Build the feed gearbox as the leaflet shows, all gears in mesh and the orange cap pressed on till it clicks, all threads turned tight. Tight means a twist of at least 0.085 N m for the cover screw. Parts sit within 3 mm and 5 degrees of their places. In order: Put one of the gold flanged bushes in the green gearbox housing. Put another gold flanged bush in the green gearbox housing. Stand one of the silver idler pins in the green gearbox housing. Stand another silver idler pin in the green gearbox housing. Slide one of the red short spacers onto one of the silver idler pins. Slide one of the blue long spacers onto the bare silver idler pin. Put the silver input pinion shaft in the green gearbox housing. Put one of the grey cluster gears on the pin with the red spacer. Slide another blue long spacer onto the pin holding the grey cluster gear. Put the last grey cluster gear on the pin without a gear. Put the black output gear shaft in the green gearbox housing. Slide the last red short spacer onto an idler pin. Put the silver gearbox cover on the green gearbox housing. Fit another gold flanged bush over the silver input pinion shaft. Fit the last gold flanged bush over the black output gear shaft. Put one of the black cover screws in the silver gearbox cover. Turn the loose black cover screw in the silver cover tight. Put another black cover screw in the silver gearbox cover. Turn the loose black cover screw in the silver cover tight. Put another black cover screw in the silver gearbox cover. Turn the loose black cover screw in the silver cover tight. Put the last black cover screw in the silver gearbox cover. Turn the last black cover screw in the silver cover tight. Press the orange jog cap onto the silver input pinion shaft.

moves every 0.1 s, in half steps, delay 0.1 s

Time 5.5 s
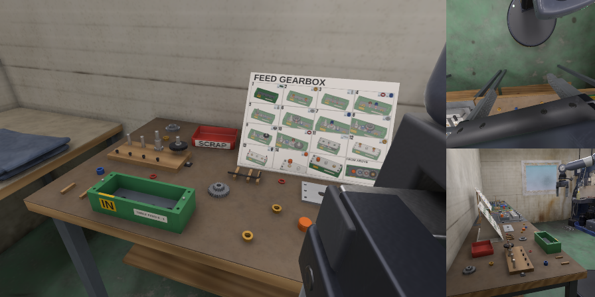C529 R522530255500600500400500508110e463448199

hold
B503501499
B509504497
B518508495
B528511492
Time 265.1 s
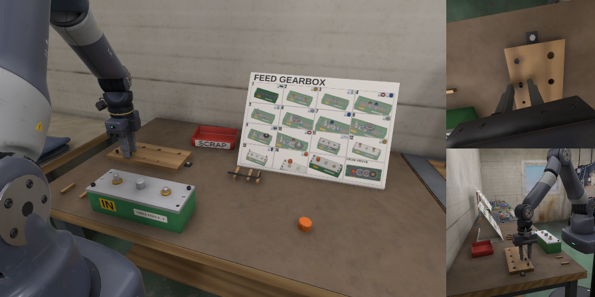C529 R427593407501600500514500599025e435471350

hold
hold
hold
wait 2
R503472497501496502500
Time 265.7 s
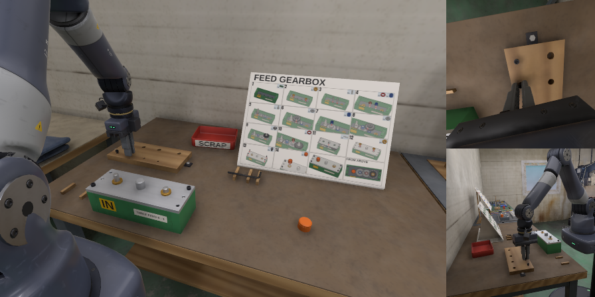C529 R427593407501600500514500599009e435471350

R502448493501488502500
R501448487500466500500
R503462480499442498500
R504470477499432498500
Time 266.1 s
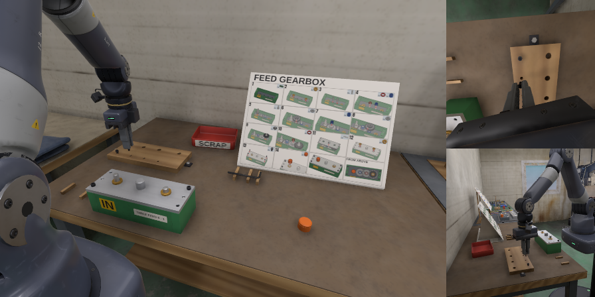C529 R428585406500600501502499600009e435467345

R502478478498432501500
R502484478498430501500
R504486477500430500500
R504486477500432500500
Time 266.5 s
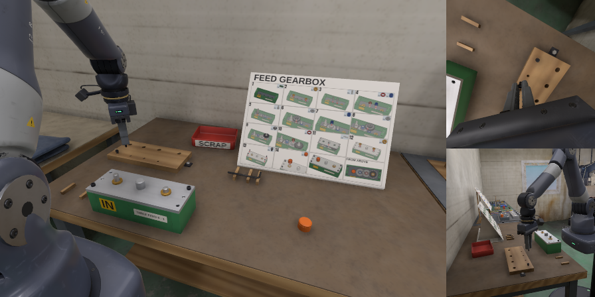C529 R428580402500600500451500587009e436463340

R504486477500430500500
R502488476500430500500
R502488478500432500500
R502490478500430500500
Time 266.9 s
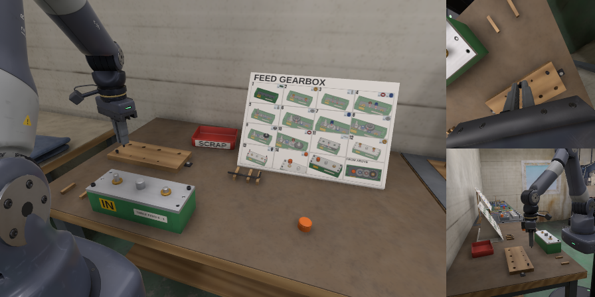C529 R429577397500600500414500550009e436460335

R504490477500430500500
R504490477499430498500
R504492477499430498500
R502492478500430500500
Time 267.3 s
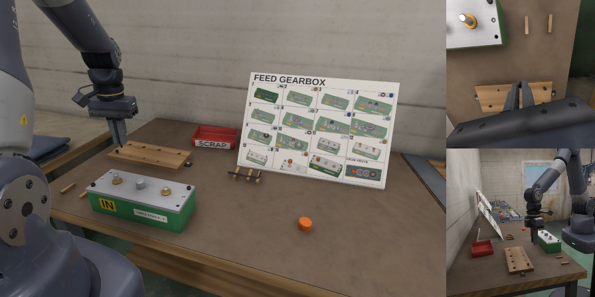C529 R429575392500600500400500499009e437458331

R502492478500430500500
R504492477500430500500
R502494478500430500500
R502494478500432500500
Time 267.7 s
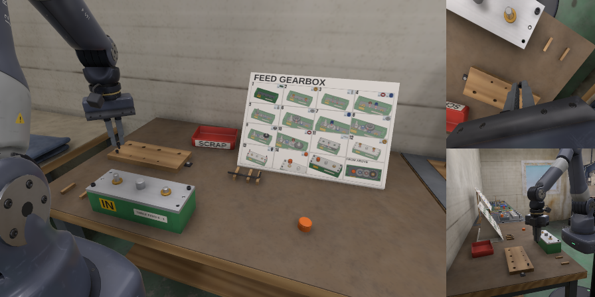C529 R430574388500600500415500448009e437456327

R503494480500432500500
R504496477500430500500
R504494477500430500500
R502494478500430500500
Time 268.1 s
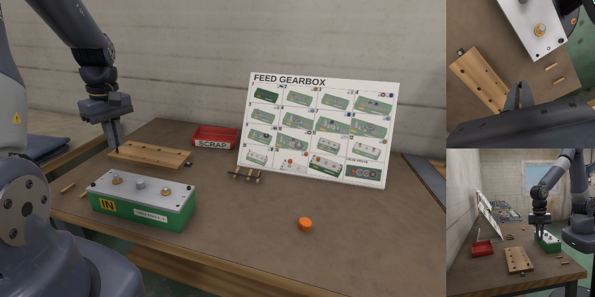C529 R430573383500600500453500412009e438454323

R502496478500430500500
R502498478500430500500
R504498477500430500500
R504496477500432500500
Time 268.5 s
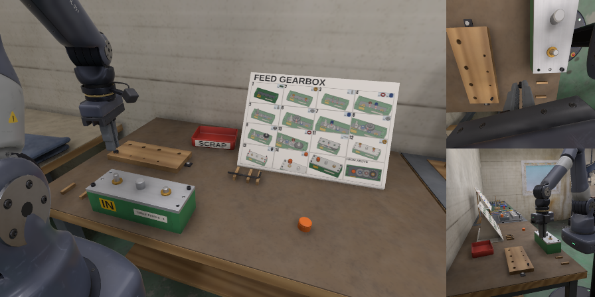C529 R431572378500600500505500400009e438453319

R503496480500430500500
R503498480500430500500
R502500478500430500500
R504500477502430499500
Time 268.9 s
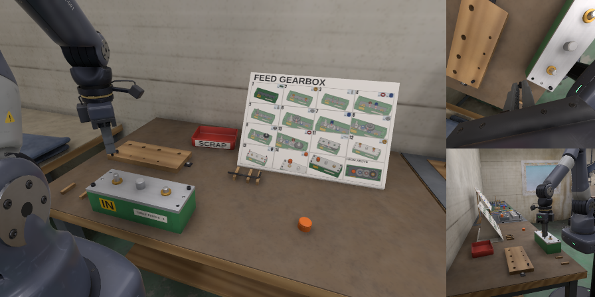C529 R431571374500600500554500416009e439452315

R504502477502430499500
R502504478500432500500
R503506480500432500500
R502510482500442500500
